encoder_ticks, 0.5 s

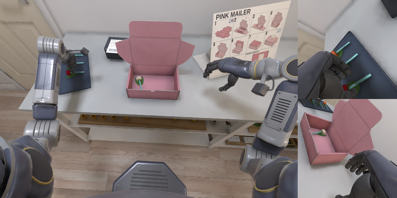R joints 50 37 -28 110 63 -101 -31, 458 -233 148, 15 14 -98, 69 70 21, 62, tips 15 9 124, 21 86 125, 4 85 125, -13 86 122, -27 88 109. L joints 43 47 -37 76 11 -78 7, 596 425 48, -5 19 -98, -96 -28 0, 29, tips 16 -24 124, 21 -68 125, 4 -68 125, -12 -68 122, -27 -71 109. Torso joints 477. Base. Camera 102 4 564, 53 3 -85, 5 -100 0
2620,2465,1724,3300,2765,895,1695,62,15,9,124,21,86,125,4,85,125,-13,86,122,-27,88,109,2537,2579,1631,2911,2178,1155,2130,29,16,-24,124,21,-68,125,4,-68,125,-12,-68,122,-27,-71,109,477,0,0,2048

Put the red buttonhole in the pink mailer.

2620,2465,1724,3300,2764,896,1695,62,15,8,124,21,85,125,4,85,125,-13,86,122,-27,87,109,2537,2545,1624,2892,2160,1202,2132,14,15,-31,124,21,-59,125,4,-58,125,-12,-56,122,-27,-61,109,477,0,0,2048
